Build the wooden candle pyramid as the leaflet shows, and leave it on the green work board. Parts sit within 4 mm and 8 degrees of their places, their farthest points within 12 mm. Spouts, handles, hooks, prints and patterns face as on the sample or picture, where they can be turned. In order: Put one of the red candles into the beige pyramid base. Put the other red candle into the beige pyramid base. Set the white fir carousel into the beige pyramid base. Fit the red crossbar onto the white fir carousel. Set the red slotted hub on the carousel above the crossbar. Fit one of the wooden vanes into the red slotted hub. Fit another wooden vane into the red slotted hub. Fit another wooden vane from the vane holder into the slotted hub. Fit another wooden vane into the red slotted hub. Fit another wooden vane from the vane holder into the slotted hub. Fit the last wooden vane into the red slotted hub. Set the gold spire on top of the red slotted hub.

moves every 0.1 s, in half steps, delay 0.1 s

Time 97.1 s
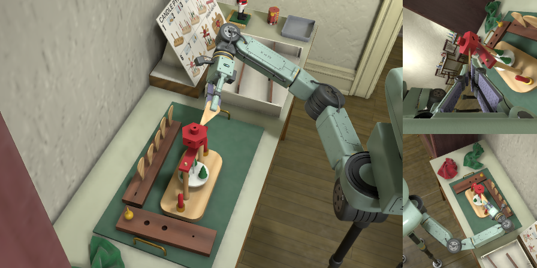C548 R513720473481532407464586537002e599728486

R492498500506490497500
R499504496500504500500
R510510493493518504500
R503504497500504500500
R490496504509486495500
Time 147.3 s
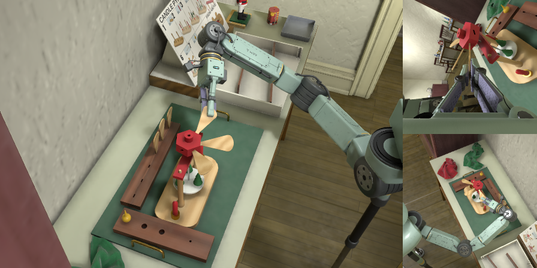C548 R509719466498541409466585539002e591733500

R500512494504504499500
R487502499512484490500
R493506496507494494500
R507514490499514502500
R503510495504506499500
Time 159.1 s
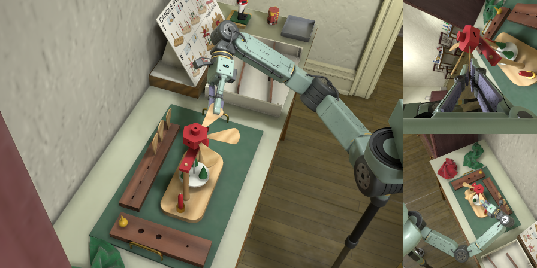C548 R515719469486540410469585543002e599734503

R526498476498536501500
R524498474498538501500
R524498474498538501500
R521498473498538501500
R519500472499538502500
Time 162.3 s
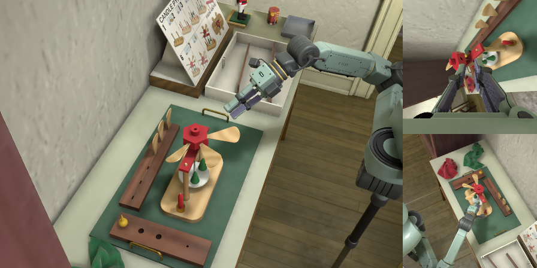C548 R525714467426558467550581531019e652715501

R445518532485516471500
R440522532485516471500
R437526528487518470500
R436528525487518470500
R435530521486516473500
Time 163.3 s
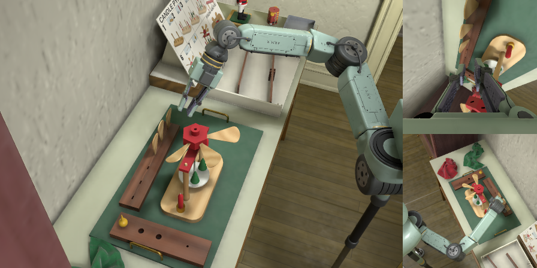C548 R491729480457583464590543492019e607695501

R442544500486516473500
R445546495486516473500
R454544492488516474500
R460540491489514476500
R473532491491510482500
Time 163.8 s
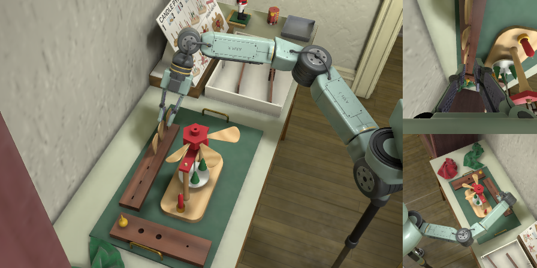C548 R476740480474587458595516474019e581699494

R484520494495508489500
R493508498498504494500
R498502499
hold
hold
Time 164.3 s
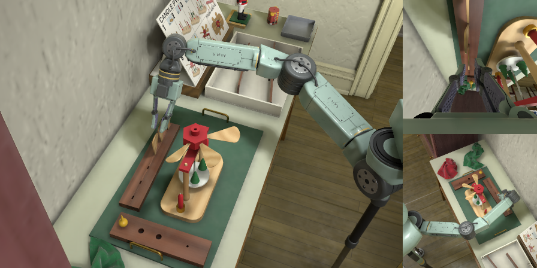C548 R472745479480587455595505468019e572702489

hold
hold
hold
R495506497499500498500
R490512495499500496500
R484524488498500494500
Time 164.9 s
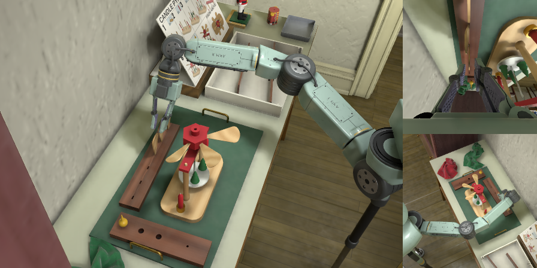C548 R471746478481587455595504468019e572702489

R483532484498500494500
R486536481499500496500
R491536482
R496526487
R498516492
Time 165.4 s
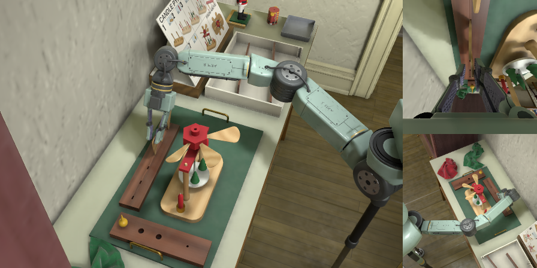C548 R468755474484587454595500469019e567706486

R499506496
R499502498
hold
R500500500500500500481
R500500500
hold
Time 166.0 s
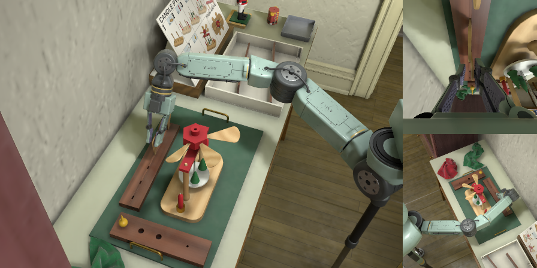C548 R468756473484587454595501468019e567707486

hold
hold
hold
hold
hold
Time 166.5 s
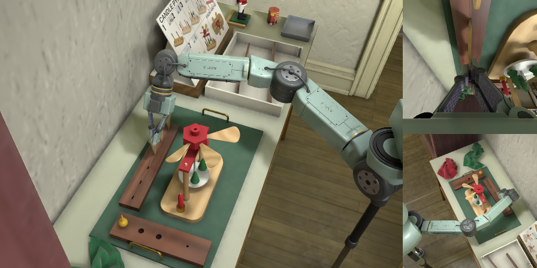C548 R468756473484587454595501468003e567707486

hold
hold
R500494500
R500486500
R500472500
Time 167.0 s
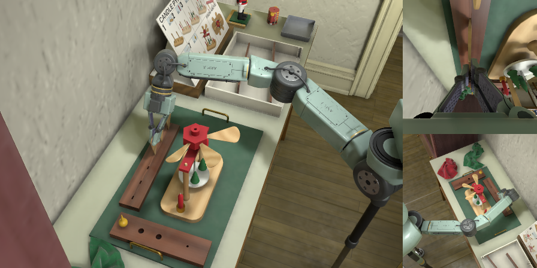C548 R468756473484587454595501468002e567707486

R502460499
R512450499500494506500
R525442499499488511500
R538436502497482518500
R546438501498478523500
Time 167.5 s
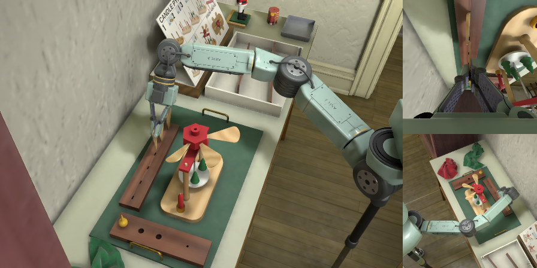C548 R470744473482587453596505473002e570702488

R549442505497474526500
R549448505496474524500
R545456506496476524500
R543458506497476526500
R541460507498474528500
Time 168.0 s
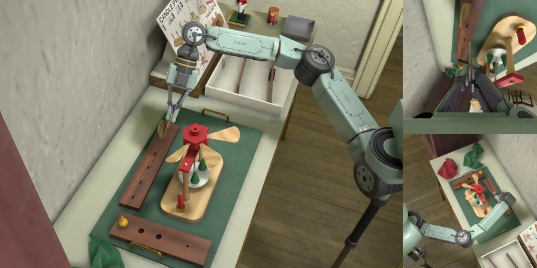C548 R483729474474581447596527494002e587699496

R542464509498474528500
R540470509497474526500
R538474508497474526500
R536478508497474526500
R534482509497474526500
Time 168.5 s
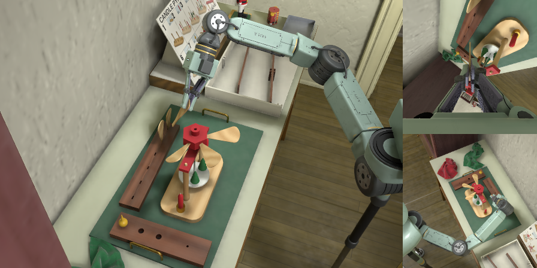C548 R494719476467572439585551515002e599704502

R530486510497476526500
R529488508498476528500
R529492508499476527500
R527494509499476527500
R525496507497476526500
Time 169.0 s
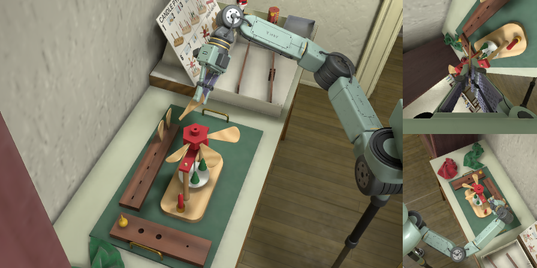C548 R503716479465562430563571532002e606712504

R523500506497476526500
R522502504499474525500
R520502503499474525500
R519504501499474527500
R518506499499476527500
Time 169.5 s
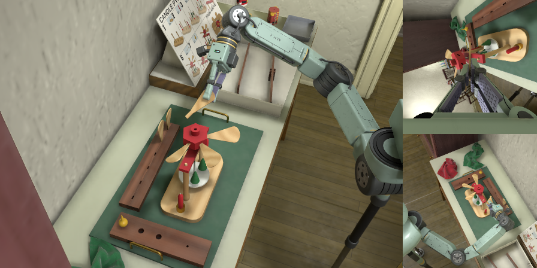C548 R510715480469552420531585543002e607723505

R518506497499476525500
R518506497499474525500
R517506495499474527500
R516506491499474527500
R515506487499474525500
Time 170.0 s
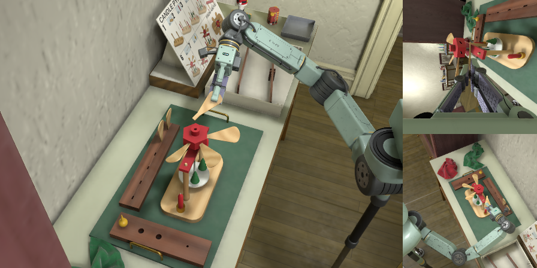C548 R515717480476545414501589546002e606730505

R513508486499474525500
R513506486501476525500
R512504484500476523500
R509502487501482516500
R504502493499490511500
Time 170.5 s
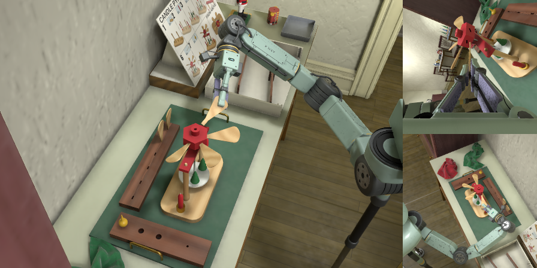C548 R518718476487540409470585542002e602736503

R503500497499494504500
hold
hold
hold
hold
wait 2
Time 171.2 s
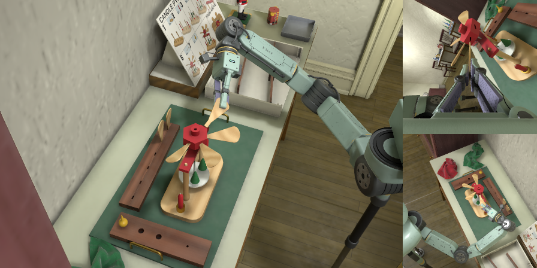C548 R519719475490539409463584540002e600736503

R496500499
R491498498501498498500
R487498498500496494500
R487496498500496494500e485474500
R489498497501498496500e496476501
R492500494e499482502
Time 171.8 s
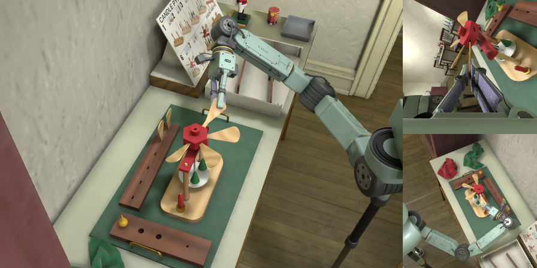C548 R517718474493540408465585539002e597733502

R493500491e498494501
R493502491e500498500
R494504493
R496504493
R496506493499500498500
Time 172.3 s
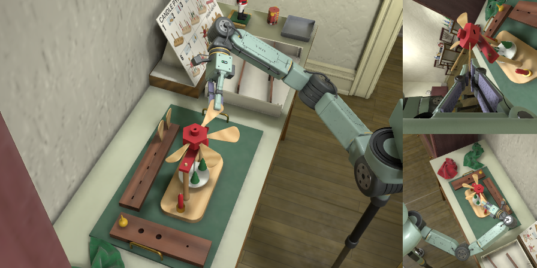C548 R515718473494540408466585539002e597731502

R494506493499498498500
R490506495503492495500
R490506495505490494500
R500514492501506502500
R509520489496518507500
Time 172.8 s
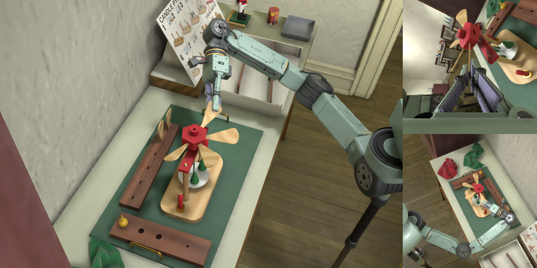C548 R513719472498540408466586538002e593730501

R501512496502504499500
R488504501510486491500
R493506496507496494500
R508514491499514502500
R503510495504502499500
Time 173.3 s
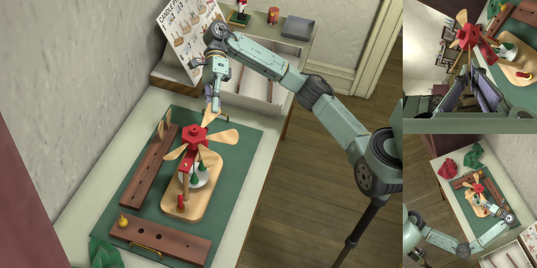C548 R513720471495538408465586537002e595733502

R488502501512484490500
R493506496507496494500
R508514491499516502500
R503510497504504499500
R488502501512486490500
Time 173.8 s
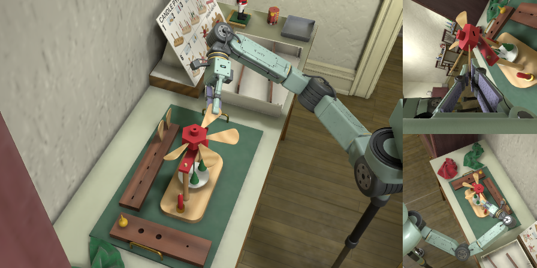C548 R514720470490536407465586537002e599735502

R493506496507496494500
R507514494499514502500
R501510496503504497500
R488502501510486491500
R495506497507494496500
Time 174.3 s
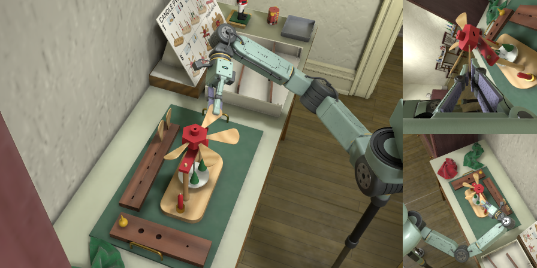C548 R514720470491536407465586537002e598735502

R508514491499514502500
R503508495503504497500
R488502501512486490500
R493506498507496496500
R508514491499514502500
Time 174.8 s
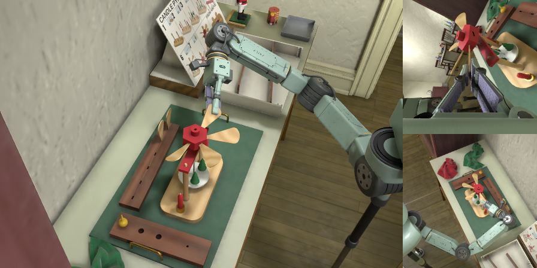C548 R513720470496538408465586537002e594732501

R503510495503504497500
R488502501510486491500
R493506498507496494500
R508514491499514502500
R503510497504504499500
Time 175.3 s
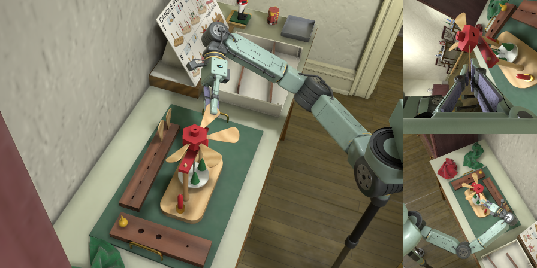C548 R512720470495538408465586537002e594733501

R488502503512484490500
R493506496507496494500
R508514491499514502500
R503510497504504499500
R488502501512486490500
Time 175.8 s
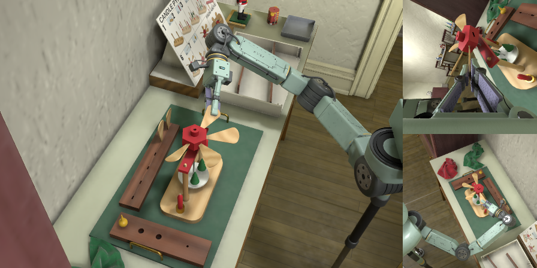C548 R513721469490536407465586537002e598736502

R493506496507496494500
R509514493499514502500
R501508498503504497500
R488502501511486488500
R494506495507494494500e490476501
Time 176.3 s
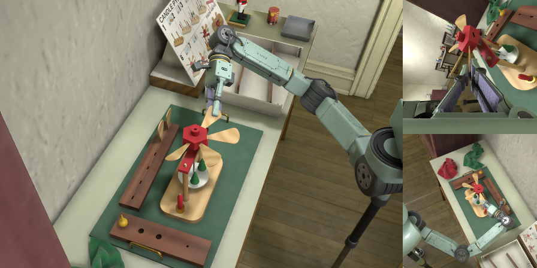C548 R513721469491536407465586537002e597736502

R509514493499514504500
R503510497504504499500
R488502501512486490500
R493506496507496494500
R509514493501514502500
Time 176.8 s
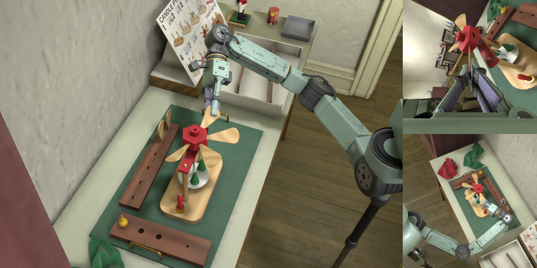C548 R512720469496538408464586537002e594732502

R503510497503504497500
R488502501511484488500
R489504499510488493500
R503510495504504499500
R505510494502508499500
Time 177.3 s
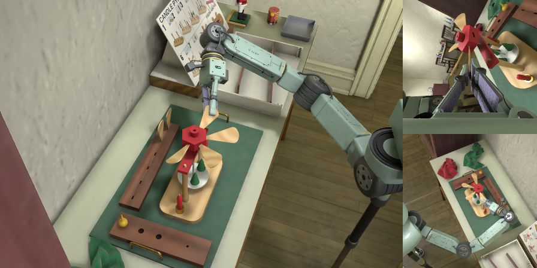C548 R511720469497538408465586537002e593731501

hold
R499508498
hold
hold
hold
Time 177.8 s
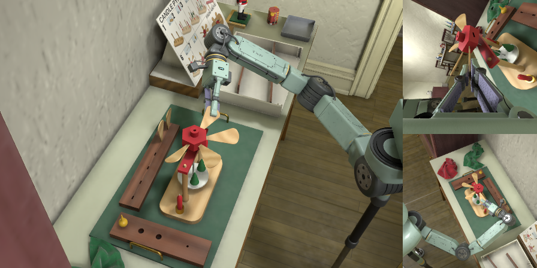C548 R512720468493537407465586537002e596733502

R499504498
R499500498505502496500
R502494499506504498500
R508490498504510499500
R516490491502520499500
R523494485498530501500
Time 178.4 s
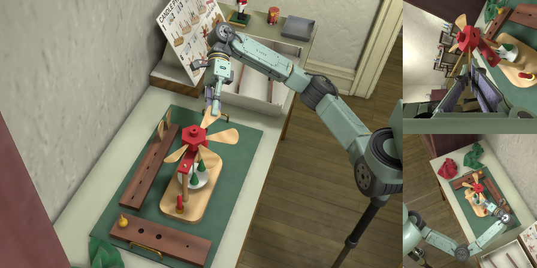C548 R513719468489540409468585541002e598732503

R526496480498536501500
R525498478498536501500
R524498476499536502500
R522498475499538502500
R521498473498538501500
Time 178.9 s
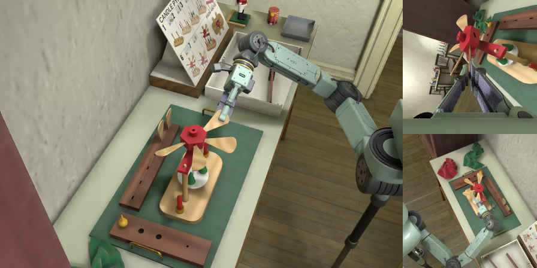C548 R520719462459540418483585550002e620739505

R519498472498536501500
R515498471498536501500
R514500469498538501500
R511500468499536502500
R510498468501536502500
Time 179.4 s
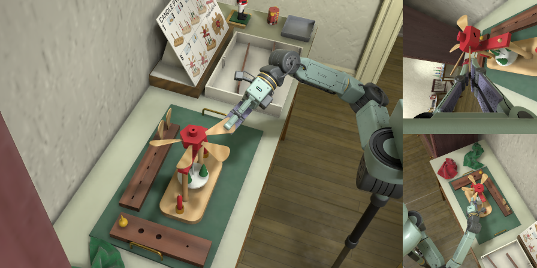C548 R524719453433540437502585552002e641740502

R506500469500536500500
R504502470500536500500
R503504474500528500500
R501506481498518501513
R499506490498510501500
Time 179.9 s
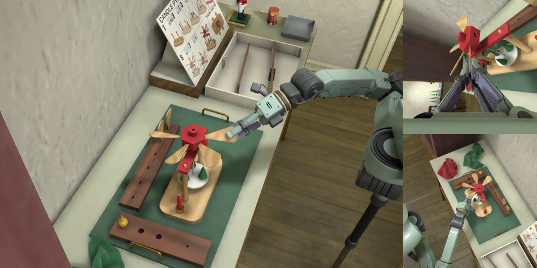C548 R525719446417539461517585549003e656725499

hold
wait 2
R500500500
hold
hold
R506494507
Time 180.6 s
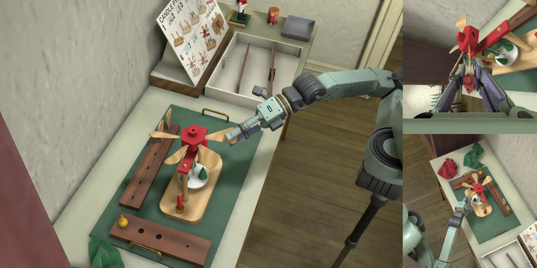C548 R525720445416539463518586548019e658722499

R515488516
R523480529499500498500
R528474540498502494500
R520476542494506487500
R508484541492508479500
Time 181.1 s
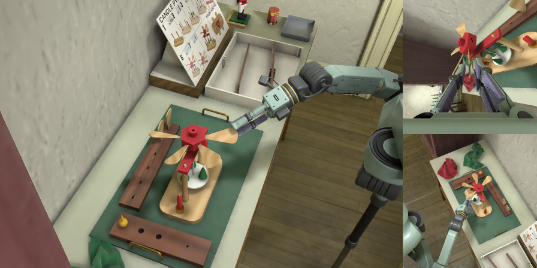C548 R530715452416541463521586547019e662724497

R491492540488510474500
R479498543487514470500
R471504544487516470500
R463508546487516470500
R456512548485516469500
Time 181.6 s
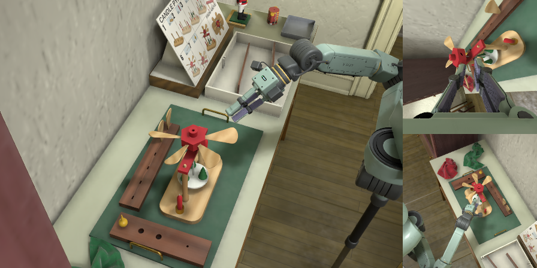C548 R525714465426559467551580532019e654708499

R451514547485516469500
R445520549487516468500
R443524548487516470500
R439526547485516471500
R436528545485516471500
